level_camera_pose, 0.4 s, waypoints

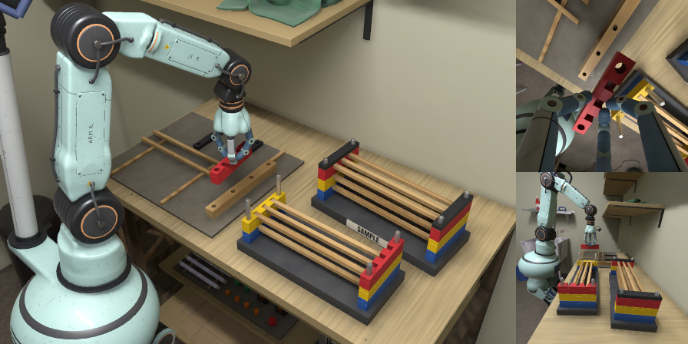R -97 823 1125, -5 100 2, 83 5 -56, 19, tips 0 -25 147, 8 10 143, -10 10 143. Base. Camera 1033, -2 61 79, 100 4 0
R476706531495600502583505444019t500500500i500500500m500500500 B500500500

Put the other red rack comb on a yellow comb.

R496705511492600502576507436005t500511496i499493499m501495499
